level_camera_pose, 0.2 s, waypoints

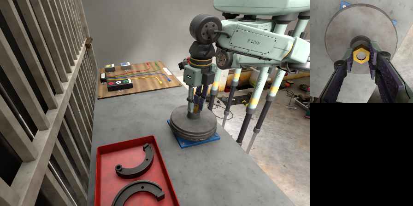R 130 321 460, 0 100 0, 83 0 55, 26. Base. Camera 427, -2 55 83, 100 3 0
R532580365500600500583500555026 B500500500

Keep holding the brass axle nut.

R532580365500600500599500517000
